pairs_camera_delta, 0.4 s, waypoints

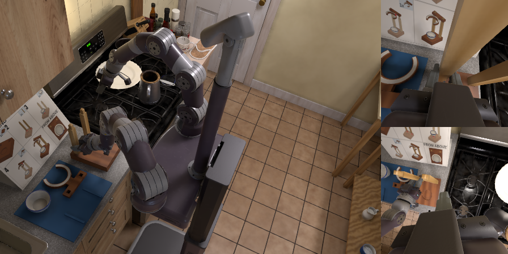R -422 -171 1551, -53 55 65, -1 -77 64, 0. L -554 90 1613, -81 11 58, 33 -73 60, 27. Base. Camera 2355, 13 -64 -76

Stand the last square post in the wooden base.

R: position x=-1 y=+1 z=-1 rotation rx=+0.1 ry=+0.0 rz=+0.0 | L: position x=-3 y=+1 z=-2 rotation rx=+0.5 ry=+0.2 rz=-0.3 grip=+17 | base forward=+0 left=+0 turn_left=+0.0
